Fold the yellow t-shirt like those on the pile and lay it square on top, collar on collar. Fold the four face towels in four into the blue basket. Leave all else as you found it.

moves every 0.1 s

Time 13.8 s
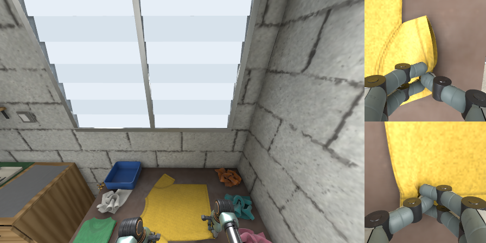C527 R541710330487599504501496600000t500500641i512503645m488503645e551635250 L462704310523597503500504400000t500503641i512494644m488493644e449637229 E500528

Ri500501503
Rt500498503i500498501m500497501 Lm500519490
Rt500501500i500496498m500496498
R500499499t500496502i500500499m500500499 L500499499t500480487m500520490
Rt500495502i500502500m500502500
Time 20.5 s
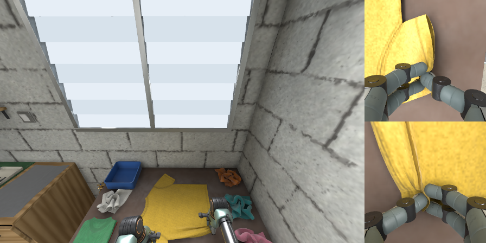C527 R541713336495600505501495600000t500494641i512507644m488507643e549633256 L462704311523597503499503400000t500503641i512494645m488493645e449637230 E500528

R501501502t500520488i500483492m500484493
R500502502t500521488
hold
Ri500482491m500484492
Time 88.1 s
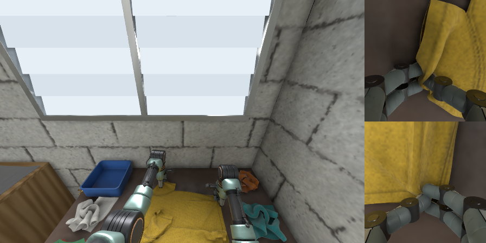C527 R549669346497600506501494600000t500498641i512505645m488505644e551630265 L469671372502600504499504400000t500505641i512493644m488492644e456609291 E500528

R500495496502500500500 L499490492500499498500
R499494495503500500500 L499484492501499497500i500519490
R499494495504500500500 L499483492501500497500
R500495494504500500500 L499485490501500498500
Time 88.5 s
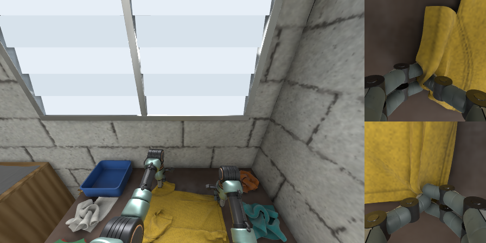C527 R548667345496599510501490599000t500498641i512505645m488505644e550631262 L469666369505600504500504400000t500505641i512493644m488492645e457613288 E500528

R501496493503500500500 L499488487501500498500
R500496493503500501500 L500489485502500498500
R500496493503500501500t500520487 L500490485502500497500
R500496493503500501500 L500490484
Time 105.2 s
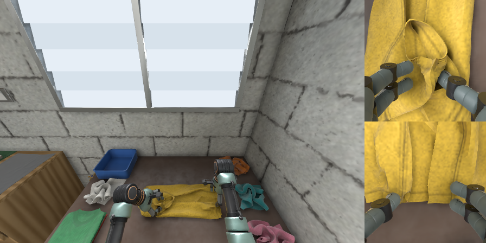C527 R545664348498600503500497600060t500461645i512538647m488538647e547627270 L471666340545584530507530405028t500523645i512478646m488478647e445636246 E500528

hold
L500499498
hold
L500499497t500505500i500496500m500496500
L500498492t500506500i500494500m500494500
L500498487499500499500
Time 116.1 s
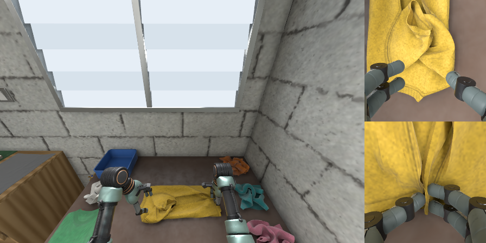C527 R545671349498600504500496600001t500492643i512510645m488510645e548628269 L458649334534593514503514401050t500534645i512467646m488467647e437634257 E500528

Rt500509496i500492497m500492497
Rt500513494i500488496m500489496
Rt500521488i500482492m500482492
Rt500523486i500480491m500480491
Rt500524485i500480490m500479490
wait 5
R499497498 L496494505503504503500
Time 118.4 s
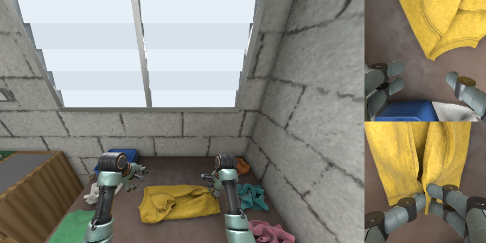C527 R540654349489599508501492600000t500494643i512508645m488509645e546626270 L446635352514592536453538420050t500534645i512467646m488467647e436629268 E500528

hold
R500499499
L500499499
R500499499
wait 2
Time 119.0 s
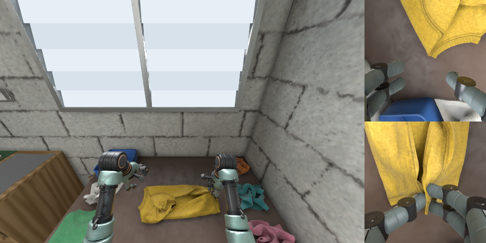C527 R540654349489599508501492600000t500494643i512508645m488509645e546626270 L446634353513592537453539421050t500534645i512467646m488467647e436629268 E500528

B500501500
B500507500
B500519500
B500534500
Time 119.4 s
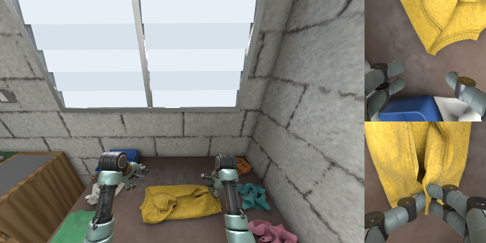C527 R539654349488599508501492600000t500494643i512508645m488509645e545626270 L445634353513592537452538421050t500534645i512467646m488467647e436629268 E500528

B499547500
B499557500
B499563500
B500565500
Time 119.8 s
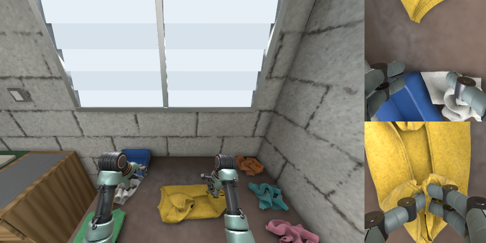C527 R540654349489599508501492600000t500494643i512508645m488509645e550626270 L446635353513592537453539421050t500534645i512467646m488467647e440629268 E500528

B500563501
B500559501
B499549500
B499539500
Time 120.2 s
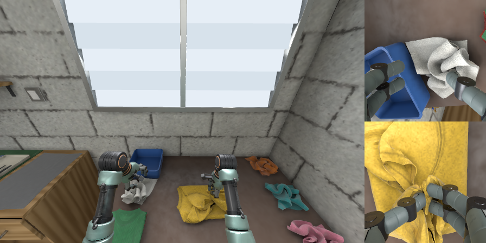C527 R540654349490599508501492600000t500494643i512508645m488509645e550626270 L446635353514592537453539421050t500534645i512467646m488467647e440629268 E500528

B500525500
B500511500
hold
hold
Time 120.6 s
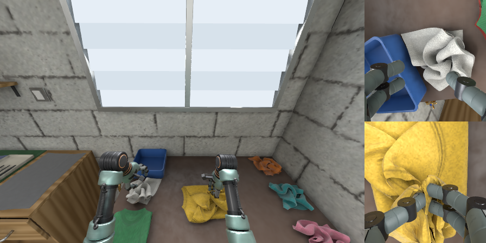C527 R540654349489599508501492600000t500494643i512508645m488509645e547626270 L446634353513592537453539421050t500534645i512467646m488467647e437629268 E500528

hold
hold
hold
hold
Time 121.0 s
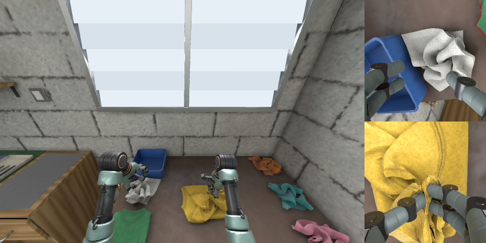C527 R540654349489599508501492600000t500494643i512508645m488509645e546626270 L446634353513592537453539421050t500534645i512467646m488467647e437629268 E500528

hold
hold
hold
hold
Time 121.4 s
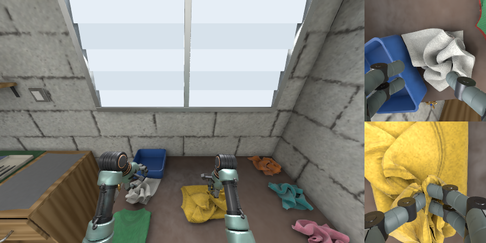C527 R540654349489599508501492600000t500494643i512508645m488509645e546626270 L446634353513592537453538421050t500534645i512467646m488467647e436629268 E500528

hold
hold
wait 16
B500499500
B500492500
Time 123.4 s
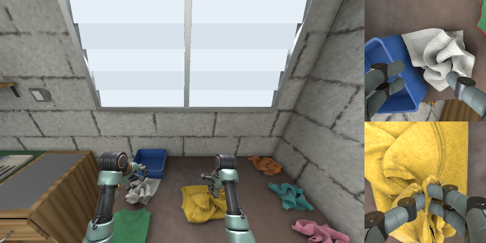C527 R540654349489599508501492600000t500494643i512508645m488509645e546626270 L446634353513592537453539421050t500534645i512467646m488467647e437629268 E500528

B500479500
B501464500
B501452499
B501443499
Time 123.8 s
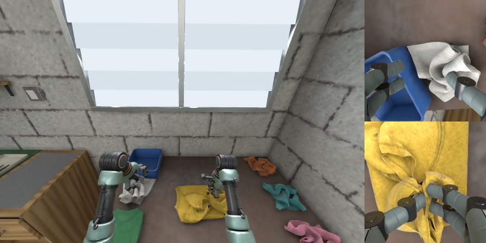C527 R541654349489599508501492600000t500494643i512508645m488509645e551626270 L447635353514592537453539421050t500534645i512467646m488467647e442629268 E500528

B501437499
B502435500
B502437499
B502442499
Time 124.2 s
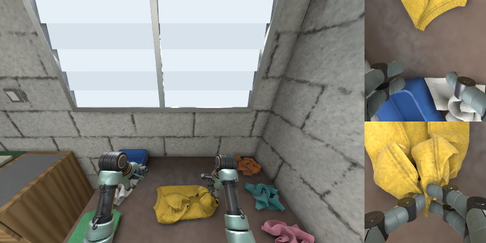C527 R540654349489599508501492600000t500494643i512508645m488509645e546626270 L446634353513592537453539421050t500534645i512467646m488467647e436629268 E500528

B501451499
B501464500
B500478500
hold
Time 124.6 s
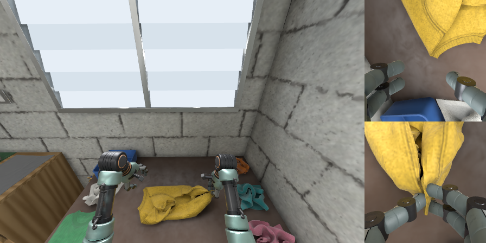C527 R539654349489599508501492600000t500494643i512508645m488509645e544626270 L445634353513592537452538421050t500534645i512467646m488467647e434629268 E500528

hold
hold
hold
hold
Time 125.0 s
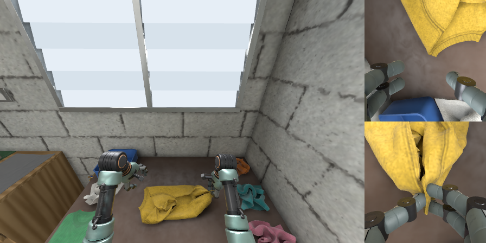C527 R540654349489599508501492600000t500494643i512508645m488509645e547626270 L446635353514592537453539421050t500534645i512467646m488467647e438629268 E500528

hold
hold
hold
hold
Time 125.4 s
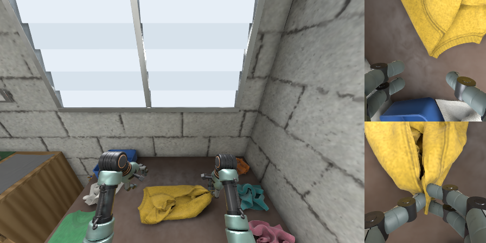C527 R540654349489599508501492600000t500494643i512508645m488509645e546626270 L446634353513592537453538421050t500534645i512467646m488467647e436629268 E500528

hold
R501500499
R504504499499500499500
R507509498498500497500
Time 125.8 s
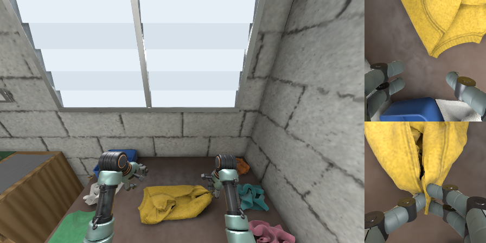C527 R540655349490599508501492600000t500494643i512508645m488509645e546626270 L446634353513592537453539421050t500534645i512467646m488467647e436629268 E500528

R508511498498500496500
R508512498498500497500
R509512498498500497500
R509512498498500497500
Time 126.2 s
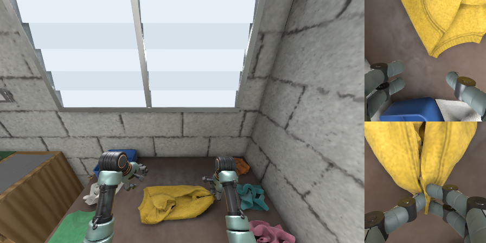C527 R544661348495600504500496600000t500494643i512508645m488509645e548627270 L446634353513592537453539421050t500534645i512467646m488467647e436629268 E500528

R508512498499500497500
R506513499
R505514499
R504512499501500499500
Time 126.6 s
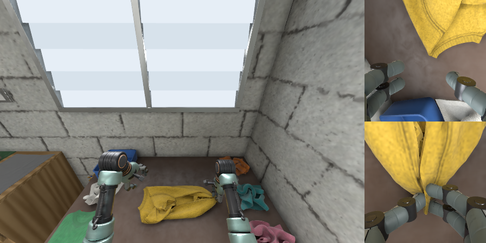C527 R547666348497600503500497600000t500494643i512508645m488509645e549628269 L446634353513592537453539421050t500534645i512467646m488467647e437629268 E500528

R503507499
hold
hold
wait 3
R500501499
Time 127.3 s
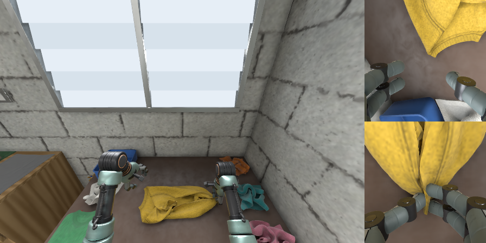C527 R547668348498600504500496600000t500494643i512508645m488509645e549628268 L446634353513592537453539421050t500534645i512467646m488467647e436629268 E500528

R499504499
R499505499
R499504499
R499502499
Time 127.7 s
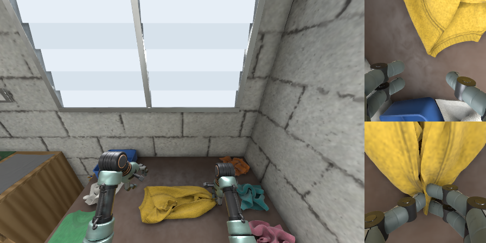C527 R547670348498600504500496600000t500494643i512508645m488509645e549628268 L446634353513592537453539421050t500534645i512467646m488467647e436629268 E500528

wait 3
Rt500521487i500482491m500481491
Rt500510495i500491496m500490496
Rt500496502i500502501m500501501
Rt500491503i500506502m500505502
Rt500490503i500507502m500506502
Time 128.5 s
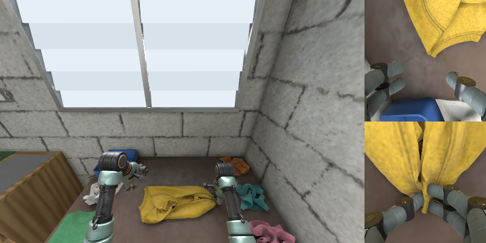C527 R547670348498600504500496600005t500489644i512511645m488511646e549628268 L446634353513592537453539421050t500534645i512467646m488467647e436629268 E500528

Rt500491502i500507502
Rt500493501i500506501
Rt500495501i500504501m500501500
Rt500493501i500506501m500502500
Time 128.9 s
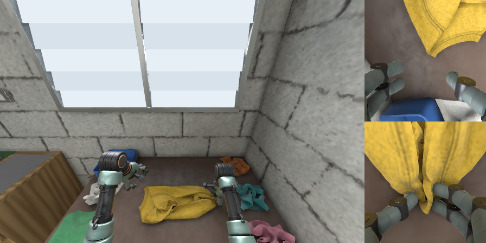C527 R547670348498600504500496600016t500482646i512516647m488515647e549628268 L446634353513592537453539421050t500534645i512467646m488467647e436629268 E500528

hold
Rt500492500i500507500m500505499
Ri500503500m500504500
Rt500495500i500500499
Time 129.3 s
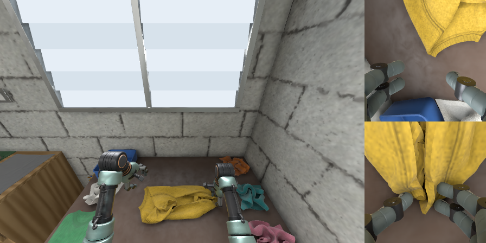C527 R547670348498600504500496600028t500475646i512522647m488519647e549628268 L446634353513592537453539421050t500534645i512467646m488467647e436629268 E500528

hold
Rt500501500i500501500m500503500
Rt500502500i500501500
Rt500499500i500504500m500505500
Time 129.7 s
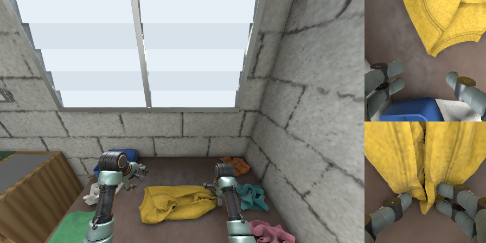C527 R547670348498600504500496600029t500475646i512522647m488522647e549628268 L446634353513592537453539421050t500534645i512467646m488467647e436629268 E500528

Rt500499500
hold
hold
Rt500497500i500503500m500503500
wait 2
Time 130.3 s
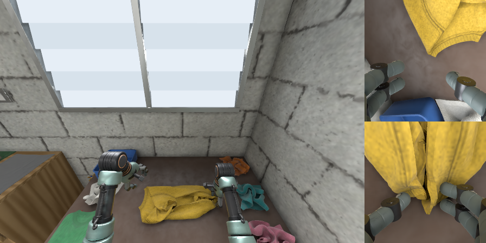C527 R547670348498600504500496600037t500473646i512526646m488526647e549628268 L446634353513592537453539421050t500534645i512467646m488467647e436629268 E500528

hold
Rt500497500i500503500m500503500
Ri500503500
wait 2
Rt500497500i500503500m500503500
Ri500503500
hold
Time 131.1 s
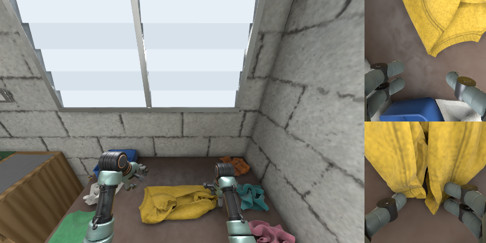C527 R547670348498600504500496600047t500467646i512531647m488532647e549628268 L446634353513592537453539421050t500534645i512467646m488467647e436629268 E500528

hold
Rt500497500i500503500m500503500
Ri500503500
hold
hold
Rt500497500i500504500m500503500
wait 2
